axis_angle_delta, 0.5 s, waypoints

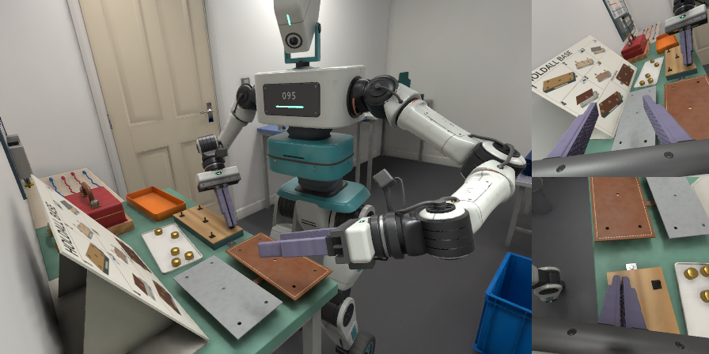R 369 -73 862, 24 54 -81, 92 -40 1, 3. L 533 236 990, 28 -92 -26, -92 -19 -34, 76. Base. Camera 874 517 1281, -71 -62 -34, -63 77 -7

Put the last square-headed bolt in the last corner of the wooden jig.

right position: 0.0 0.0 -0.1; rotation: 0.14 0.97 -0.19 0.1; gripper: 0.0
left position: 0.7 -2.9 -6.9; rotation: 0.86 0.35 -0.36 31.7
base: 0.0 0.0 0.0
